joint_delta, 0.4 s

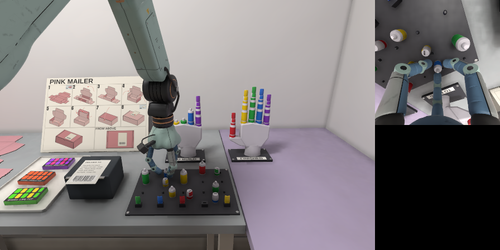R joints -10 35 108 -3 28 -46, 448 84 31, 1 0 -100, 52 85 1, 27, tips 0 -21 146, 19 11 146, -19 11 147. Torso joints 258. Base. Camera -16 -276 400, 80 48 -36, 51 -86 -3

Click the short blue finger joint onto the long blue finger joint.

R500500500500500500488t500507500i495497500m506496500 B500500500
